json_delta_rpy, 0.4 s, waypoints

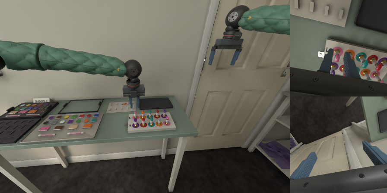R 801 -382 297, 0 0 -100, 0 100 0, 110. L 657 98 84, 0 0 -100, 17 -99 0, 26. Camera 152 5 434, 87 6 -49, 7 -100 0

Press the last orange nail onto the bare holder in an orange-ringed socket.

{"right": {"position": {"x": 0.1, "y": -0.7, "z": -0.5}}, "left": {"position": {"x": 121.6, "y": 85.6, "z": -8.5}, "rotation": {"roll": 0.1, "pitch": -0.4, "yaw": 0.5}}}
